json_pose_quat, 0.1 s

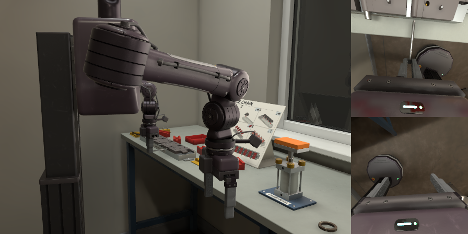R 283 -369 138, -1 0 -100, 7 -100 0, 110. L 228 454 40, 0 0 -100, 28 -96 0, 10. Base. Camera 31 -1068 471, 20 96 -17, 98 -21 0
{"right": {"position": [0.283, -0.369, 0.138], "rotation": [0.000, 0.999, 0.035, -0.004], "gripper": 0.110}, "left": {"position": [0.228, 0.454, 0.040], "rotation": [0.001, -0.990, -0.144, 0.002], "gripper": 0.010}, "base": [0.000, 0.000, 0.000]}

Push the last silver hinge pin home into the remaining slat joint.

{"left": {"position": [0.232, 0.455, 0.041], "rotation": [0.001, -0.989, -0.148, -0.002], "gripper": 0.000}}
